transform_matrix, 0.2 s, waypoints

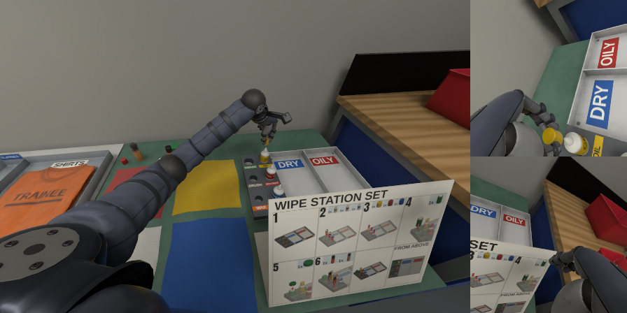R 390 -290 332, 0 0 -100, 100 0 0, 96, tips 15 -12 123, 21 106 124, 4 106 125, -13 107 122, -28 104 102. L 665 134 145, -1 0 -100, -97 23 1, 14, tips 15 -30 124, 24 -57 126, 6 -61 125, -10 -43 56, -22 -42 51. Base. Head 24 44. Camera 125 33 565, 66 29 -69, 41 -91 0
right matrix: 0.000 1.000 0.000 0.390 1.000 0.000 0.000 -0.290 0.000 0.000 -1.000 0.332; gripper: 0.096; thumb: 0.015 -0.012 0.123; index: 0.021 0.106 0.124; middle: 0.004 0.106 0.125; ring: -0.013 0.107 0.122; little: -0.028 0.104 0.102
left matrix: -0.226 -0.974 -0.005 0.665 -0.974 0.226 0.001 0.134 0.000 0.005 -1.000 0.145; gripper: 0.014; thumb: 0.015 -0.030 0.124; index: 0.024 -0.057 0.126; middle: 0.006 -0.061 0.125; ring: -0.010 -0.043 0.056; little: -0.022 -0.042 0.051
base: 0.000 0.000 0.000
head: 0.419 0.767

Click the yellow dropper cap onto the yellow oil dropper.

left matrix: -0.234 -0.972 0.002 0.666 -0.972 0.234 0.004 0.130 -0.005 -0.001 -1.000 0.131; gripper: 0.000; thumb: 0.017 -0.051 0.117; index: 0.022 -0.046 0.122; middle: 0.006 -0.052 0.121; ring: -0.010 -0.043 0.055
head: 0.417 0.767
